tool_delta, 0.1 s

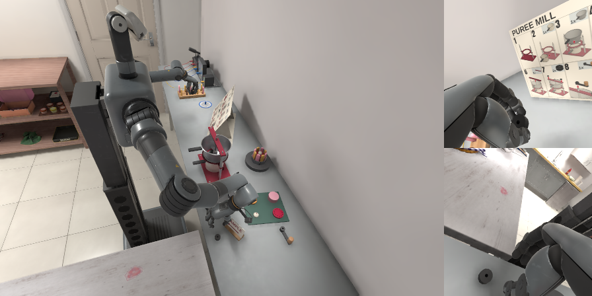R 60 923 488, 0 100 0, -100 0 -8, 37, tips 17 20 123, 26 74 125, 6 74 125, -15 74 121. L -145 795 1409, 0 100 0, -80 0 -60, 19, tips 17 -28 123, 25 -62 125, 6 -64 124, -14 -58 121. Base. Camera 1023, 6 68 73, 100 -8 0

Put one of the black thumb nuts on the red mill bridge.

R521499536500500500501t500501500i500500500m500500500r500500500 L539507495499501519485t501488497i499509497m500506498r500500500 B500500500
